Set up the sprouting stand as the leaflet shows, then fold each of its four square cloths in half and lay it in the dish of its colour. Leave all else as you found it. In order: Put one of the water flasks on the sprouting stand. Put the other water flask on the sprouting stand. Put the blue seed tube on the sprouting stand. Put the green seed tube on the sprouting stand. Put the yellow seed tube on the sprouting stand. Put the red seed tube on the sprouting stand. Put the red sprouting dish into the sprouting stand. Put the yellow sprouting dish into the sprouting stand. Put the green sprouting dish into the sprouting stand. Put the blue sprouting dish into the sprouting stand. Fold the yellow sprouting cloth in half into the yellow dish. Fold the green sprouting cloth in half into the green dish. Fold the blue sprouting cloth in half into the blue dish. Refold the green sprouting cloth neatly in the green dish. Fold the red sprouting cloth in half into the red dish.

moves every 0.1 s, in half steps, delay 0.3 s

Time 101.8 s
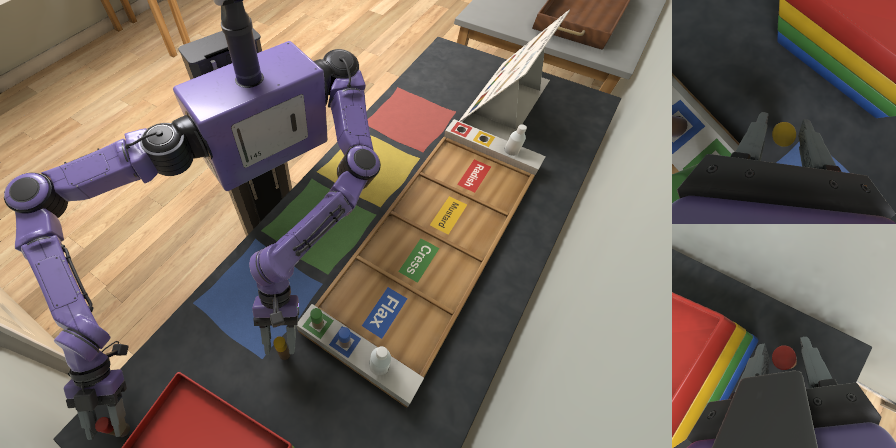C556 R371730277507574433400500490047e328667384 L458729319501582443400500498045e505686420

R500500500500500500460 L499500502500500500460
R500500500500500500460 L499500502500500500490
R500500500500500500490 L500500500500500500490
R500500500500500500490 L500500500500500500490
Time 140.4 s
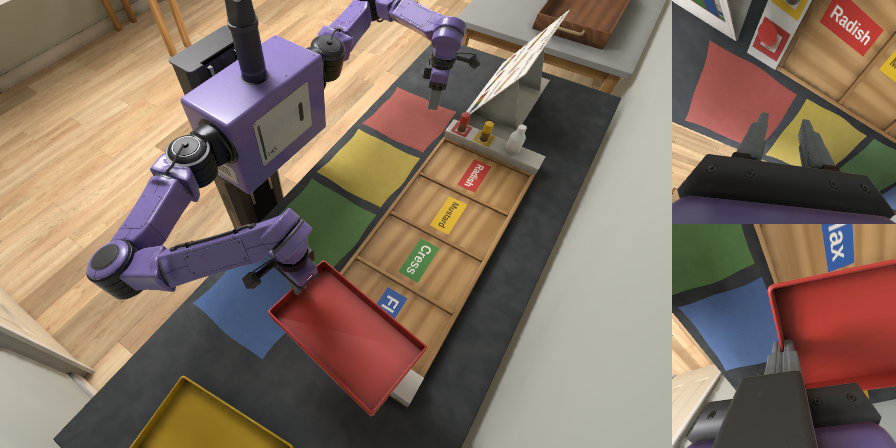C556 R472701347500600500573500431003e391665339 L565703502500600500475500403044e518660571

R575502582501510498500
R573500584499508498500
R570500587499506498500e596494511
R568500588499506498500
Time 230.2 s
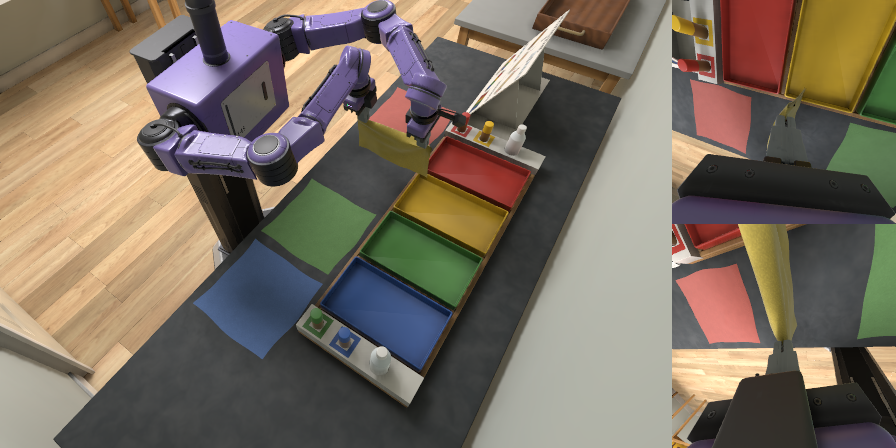C556 R511699481515596522446526420001e459654398 L551699454514597521446526420002e523650523

B565500499
B566500499
L498500499 B563500500
B557500500
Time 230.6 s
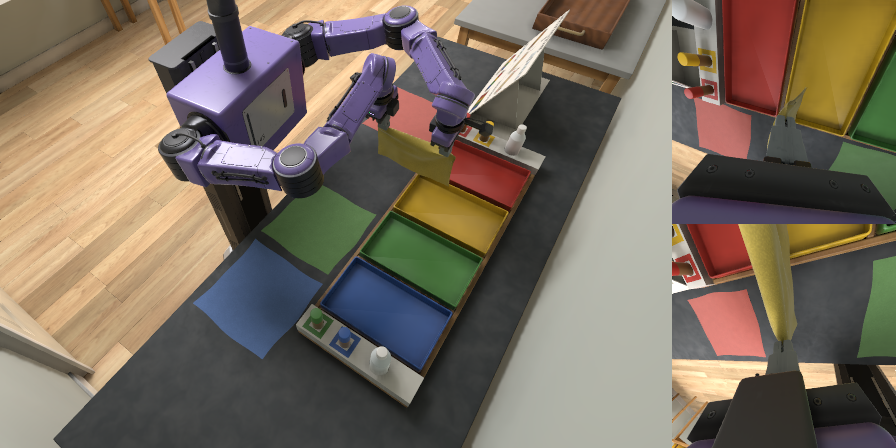C556 R528700472515596522445526420001e476654389 L568699444514597521445526420002e539650514

B547500500
B534500500
B519500500
hold
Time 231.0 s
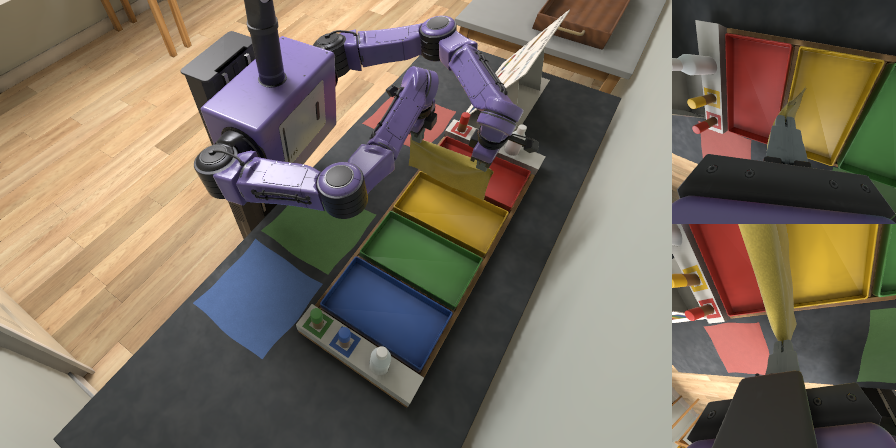C556 R551700459515596522445526421001e498654376 L591700431514597521445526420002e561650501

hold
hold
hold
hold
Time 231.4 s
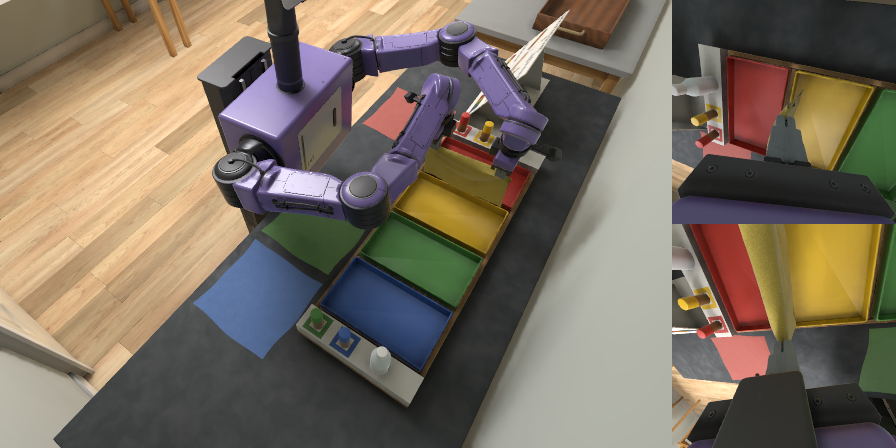C556 R559700454515596522445526421001e506654372 L599700427514597522445526420002e570650496

R502500499
hold
hold
hold
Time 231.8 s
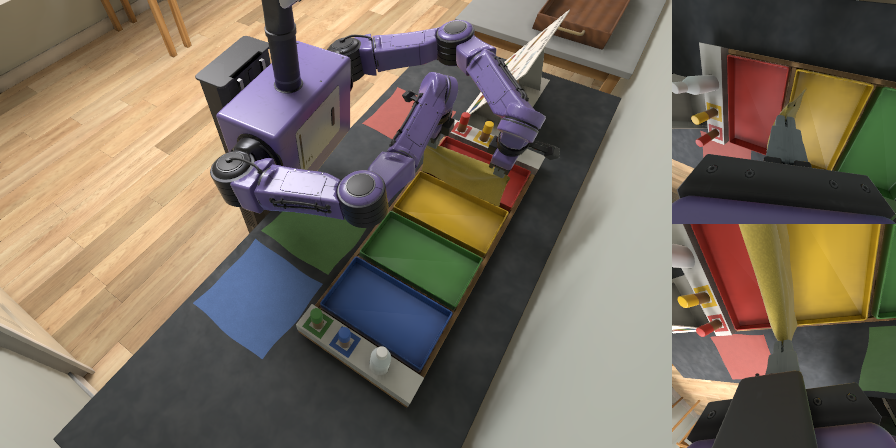C556 R559700454515596522445526420001e506654372 L598700427514597521445526420002e569650496

hold
hold
hold
hold
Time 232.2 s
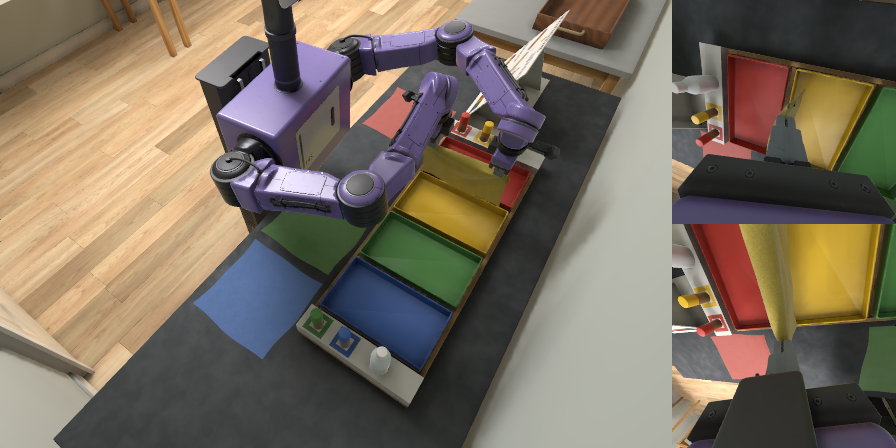C556 R558699454515596522445526420001e506654372 L598699427514597521445526420002e569650496

hold
hold
R502506499 L502506501
R502512499 L504510499
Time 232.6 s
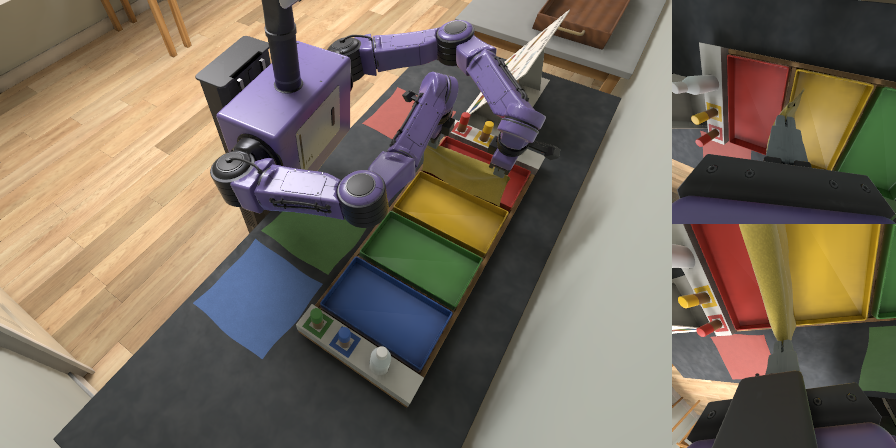C556 R558699454515596522445526420001e506654372 L598699427514597521445526420002e569650496

R504520499 L506518500
R507526498 L507524498
R509530498 L509532498501500498500
R511534499 L511534497
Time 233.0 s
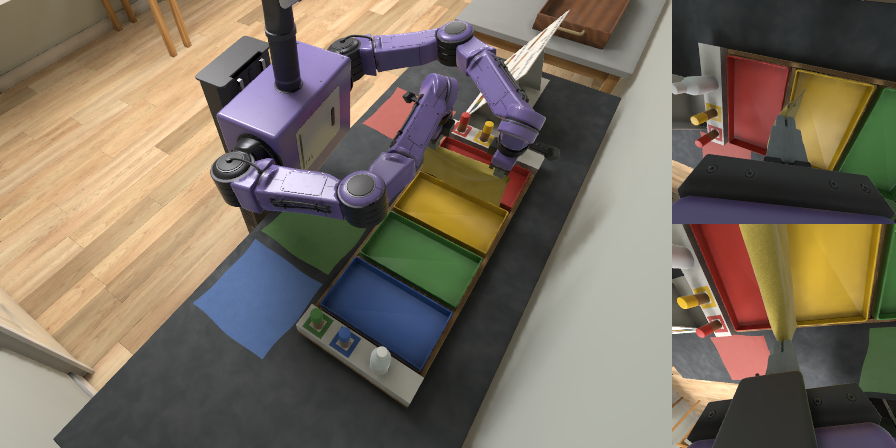C556 R559701454515596522445526420001e506655372 L599700427514597521445526420002e569651496

R511534497e503522503 L511536497
R509536496e505528503 L510536494
R506536493500500500500 L506536493
R502536492 L501534490
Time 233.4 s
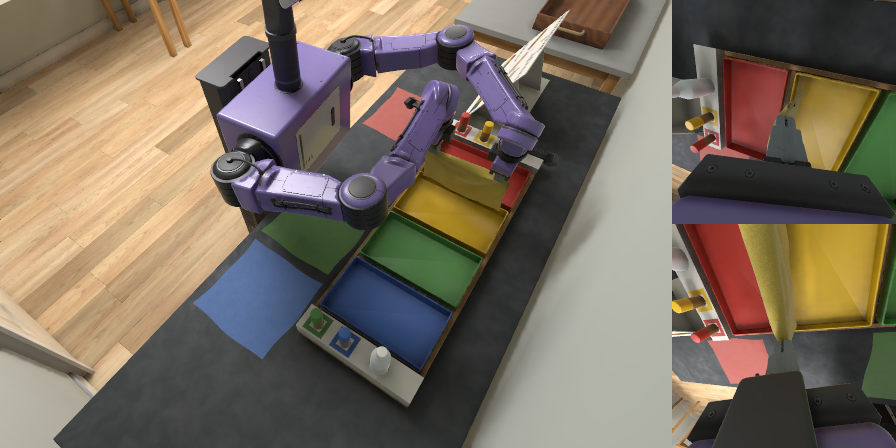C556 R560705454515596522445526420001e506657372 L600705427515596522446526420002e570653496

R495534486 L495534488
R491532485 L490532483
R489530480 L489530480
R485528479 L485528479
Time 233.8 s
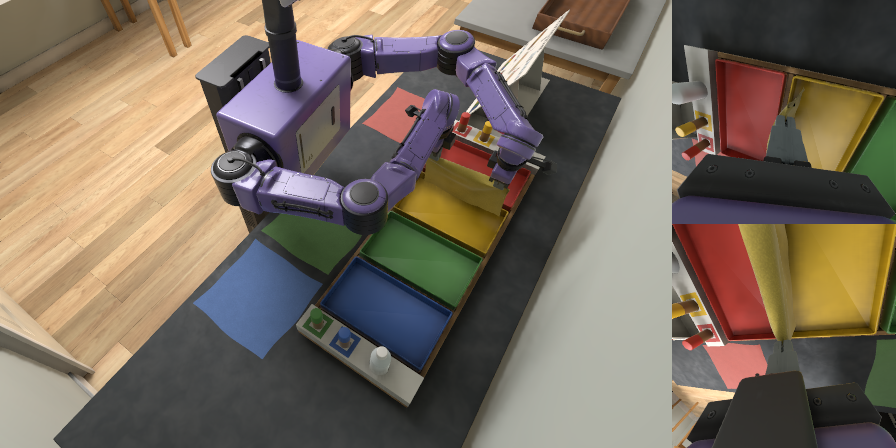C556 R561711453515597522445526420001e506661372 L601711426515596522446526420002e570656495

R483526477e490514475 L485526477
R483526477e490518475 L483526477
R483526477e492518477 L483526477
R483524477e492514477 L483524477
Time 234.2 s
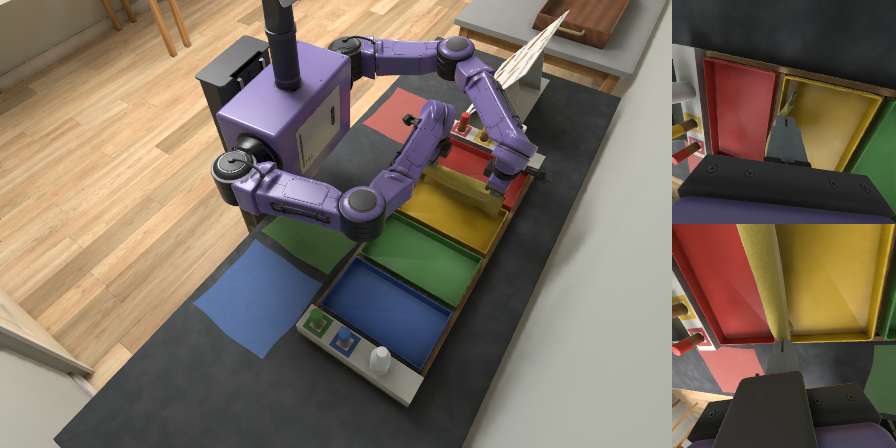C556 R559716450515596522445526420001e505663369 L599716423515596522446526420002e570659492

R483524477 L483524477
R483524477 L483524477
R483524477 L483524477
R484526475 L484524475
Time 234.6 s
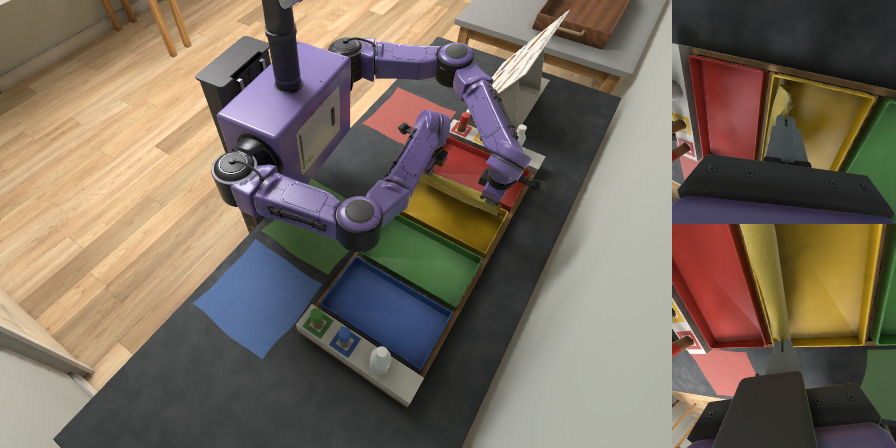C556 R557720446515597522445526420001e503665364 L597720419515596522446526420002e570661489

R484526475e487516478 L484526475
R484524475e485520477 L483526477
R483524477 L483526477
R483524477 L483524477
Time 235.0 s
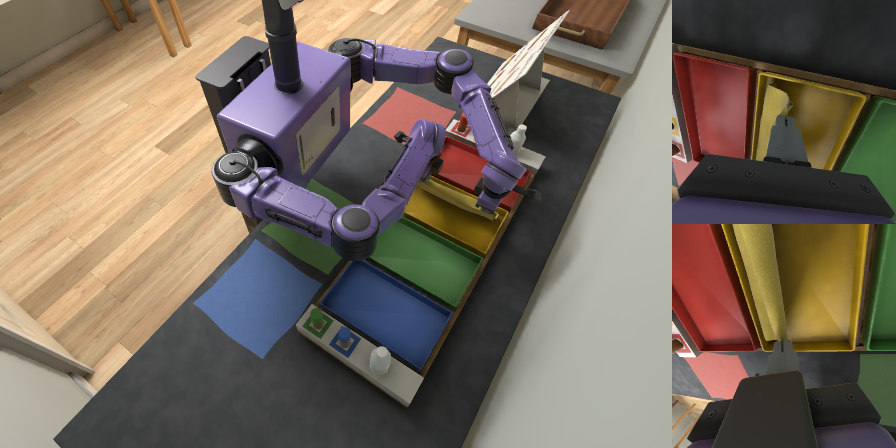C556 R554724442515596522445526420001e501667360 L594724415515596522446526420002e569664486

R483526477 L483526477
R483526477 L483524477
R483526477 L486524476
R483526477 L484526475
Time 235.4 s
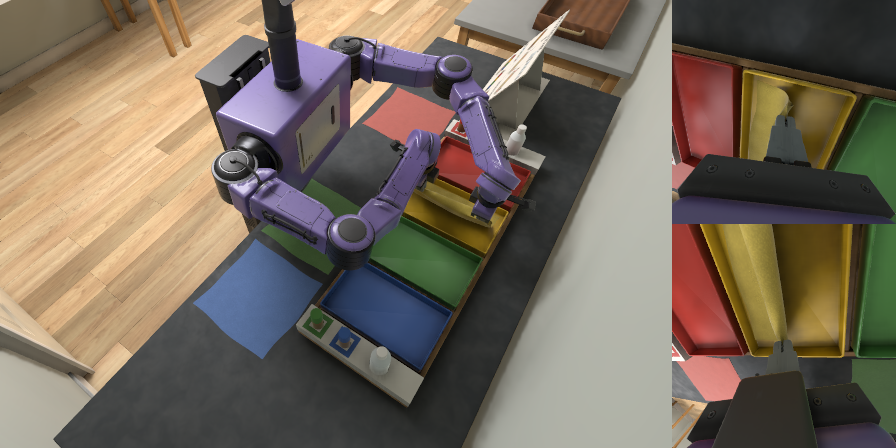C556 R552728439515596522445526420001e499670356 L591729411515596522446526420002e568665482

R483526477 L483526477e492524477
R485526477 L483526477
R483526477 L483526477
R485524477 L485524477
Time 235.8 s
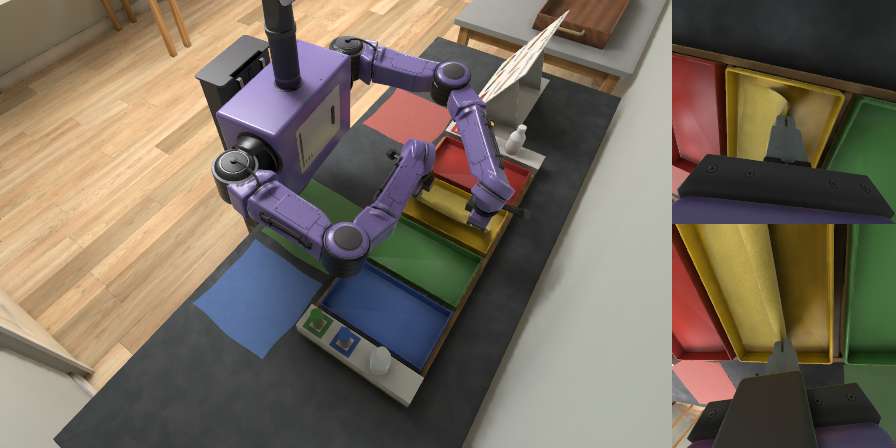C556 R549733435515597522445526420001e496671353 L589733407515596522446526420002e567668478

R485522479 L487522480
R488520482 L486520482
R491516487 L491516487
R492512490 L492512490
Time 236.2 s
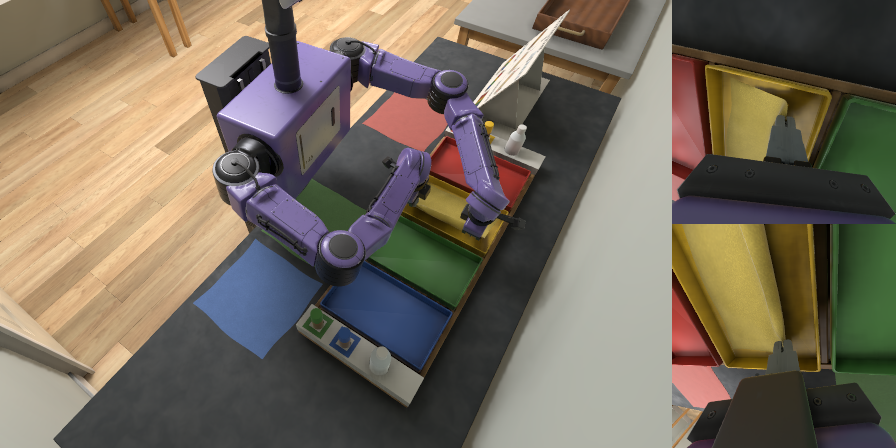C556 R547737431515596522445526420001e494674349 L587737404515596522446526420002e565671474

hold
hold
hold
hold
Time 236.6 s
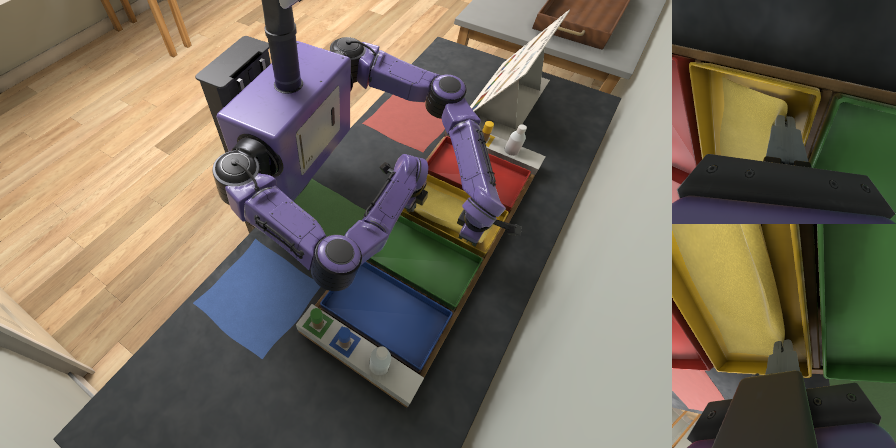C556 R545739429515596522445526420001e492675347 L585739401515596522446526420002e564673472

R500502500498500499513 L500500500500500500513
Re499510502
hold
hold
hold
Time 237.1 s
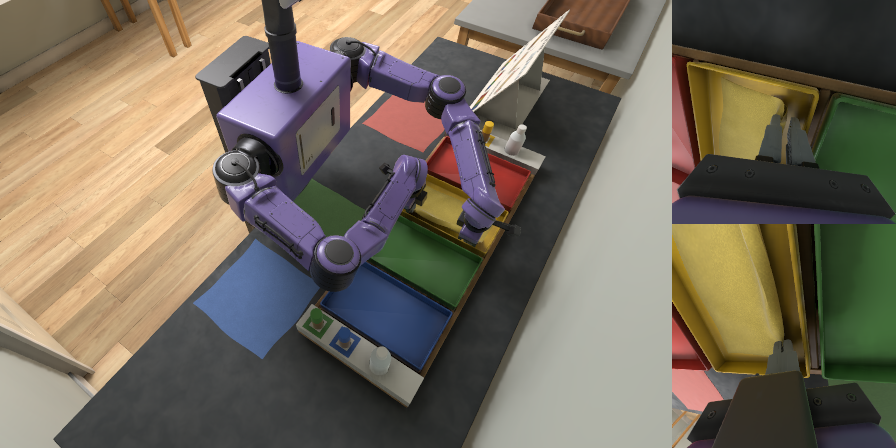C556 R545740429515597521445526420014e491675347 L585740401515596522446526420015e564673471

R502492501 L502494501499500502500
R502486501499500502506 L502486501499500502506
R502476501 L504476501
R500470500498500501504 L502468501498500501506
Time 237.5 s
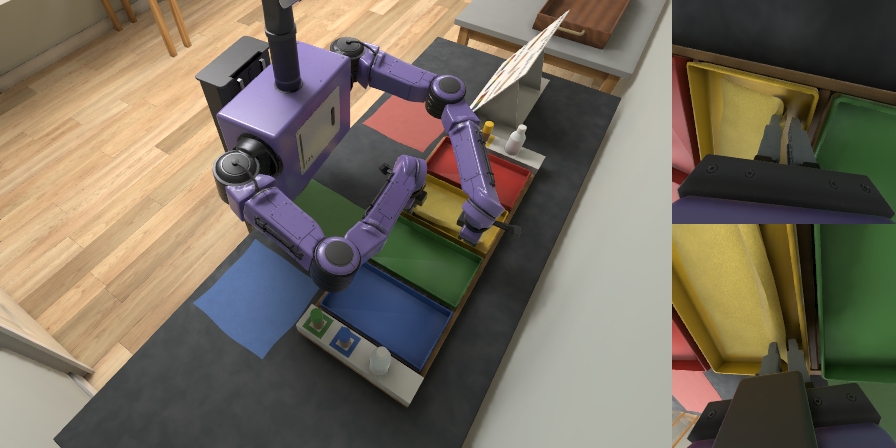C556 R545740429515597521446526420014e491676347 L585740401515596522446526420015e564673471

R500464500495500503500 L499464502495500503500
R500460500495500505504 L498460501493500504503
R500458500492500506500 L498458501492500506500
R500458500492500506504e511470511 L500458500492500506504
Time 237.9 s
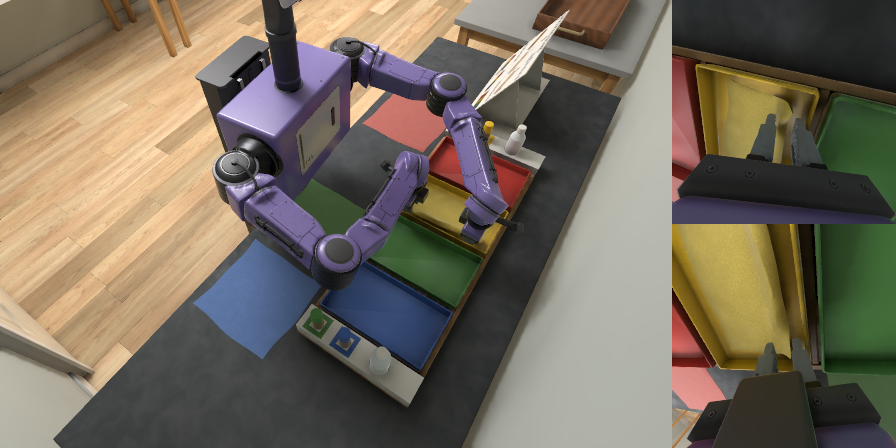C556 R545736429514597520445525420024e492674347 L585736401514597521445525420025e564672472

R500458500490500506500 L500458500492500506500
R500458500490500506500 L500458500492500506503
R500462500490500506500 L500462500492500506500
R500466500492500506504 L500466500492500506500
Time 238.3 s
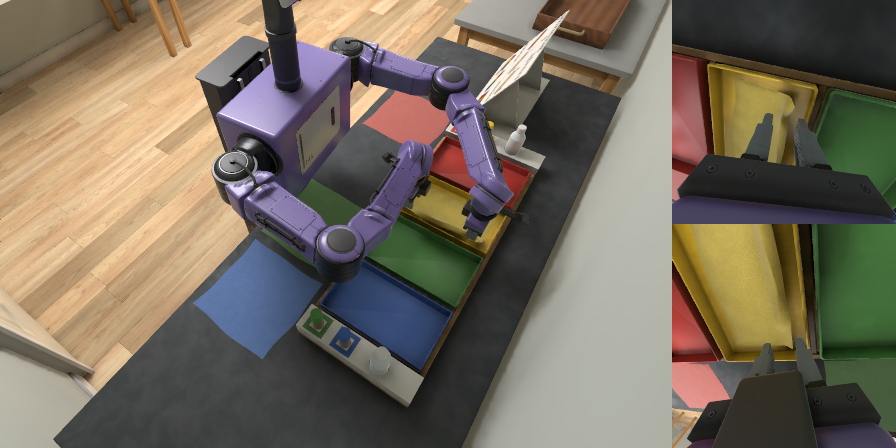C556 R545729429511598516445520419032e494668349 L585729401511598516445520419032e566669475

R500474500 L500474500
R500480500497500503500 L500480500495500503500
hold
hold
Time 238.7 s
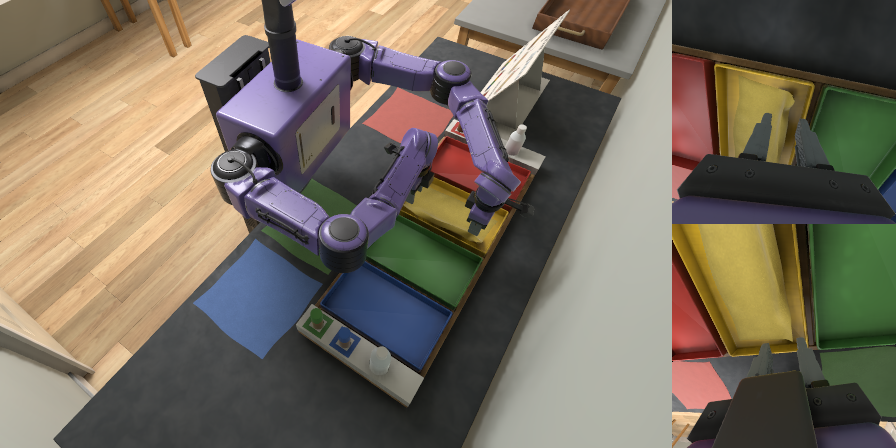C556 R545723429508599511444514418036e496663351 L585723401508599512444514418035e567666477

hold
R500500500
hold
hold
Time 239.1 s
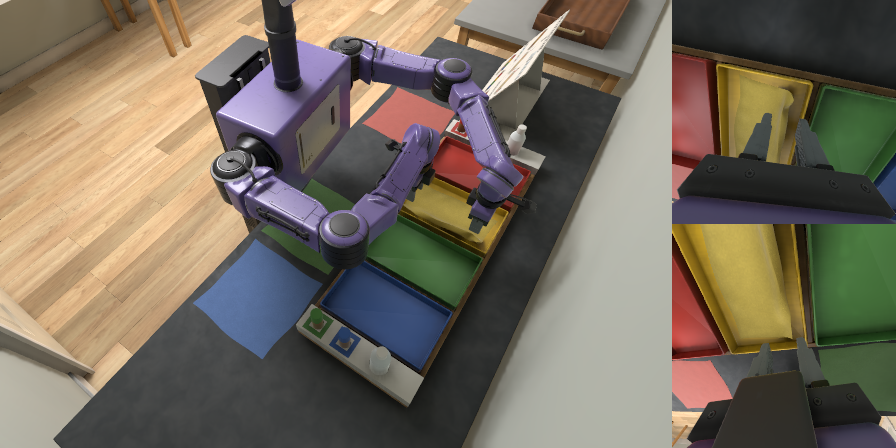C556 R545721429507599511444513418036e496660352 L585721401507599510444513418035e567665478

B497500500
B487500500
B473500500
B459500500
B448500500
B440500500
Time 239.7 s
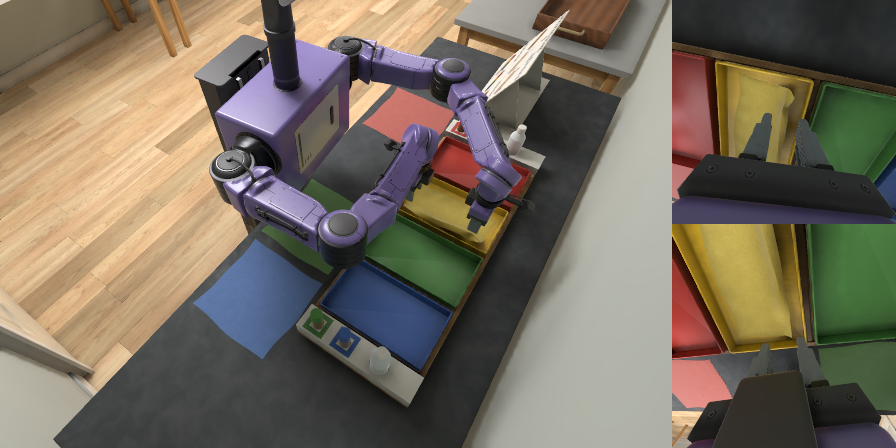C556 R543722430507599511444513418036e495660353 L583722402507599511444513418035e566665479

B435500501
B434500501
B436500501
B443500500
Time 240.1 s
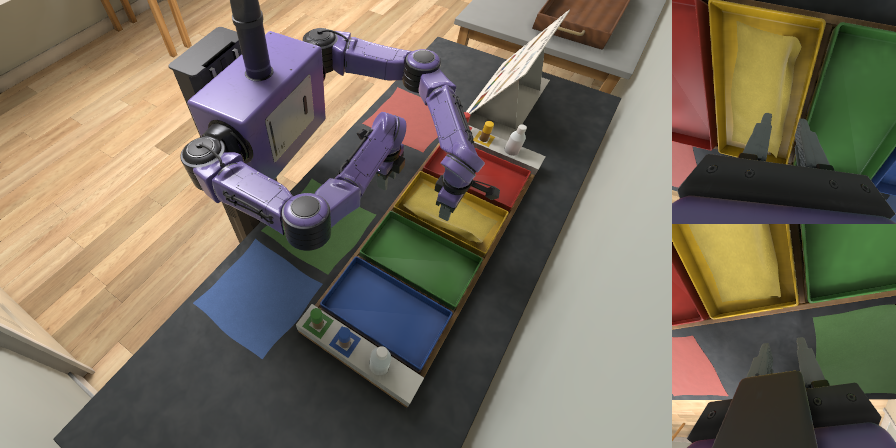C556 R524721441507599511444513418036e478660363 L564721413507599511444513418035e549665489

B453500500
B465500500
B479500500
hold
